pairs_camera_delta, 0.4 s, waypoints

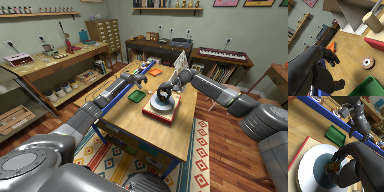R 129 9 644, 0 74 68, -80 -40 44, 30, tips 16 25 124, 24 70 126, 6 70 125, -10 41 61, -22 40 56. L -11 -103 833, 11 40 91, -67 70 -23, 43, tips 15 -18 124, 24 -76 126, 6 -76 125, -10 -40 66, -21 -40 59. Base. Camera 577, 0 -73 -68

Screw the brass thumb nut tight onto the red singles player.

R: position x=-1 y=-1 z=+1 rotation rx=+0.3 ry=-15.3 rz=-14.0 grip=-10 thumb thumb_x=-1 thumb_y=+5 thumb_z=+0 index index_x=+0 index_y=-7 index_z=+0 middle middle_x=+0 middle_y=-4 middle_z=+1 ring ring_x=+0 ring_y=+0 ring_z=+5 little little_x=+1 little_y=-1 little_z=+4 | L: position x=+0 y=+0 z=+0 grip=-1 thumb thumb_x=+0 thumb_y=+0 thumb_z=+0 middle middle_x=+0 middle_y=+0 middle_z=+0 ring ring_x=+0 ring_y=+0 ring_z=+0 little little_x=+0 little_y=+0 little_z=-1 | base forward=+0 left=+0 turn_left=+0.0
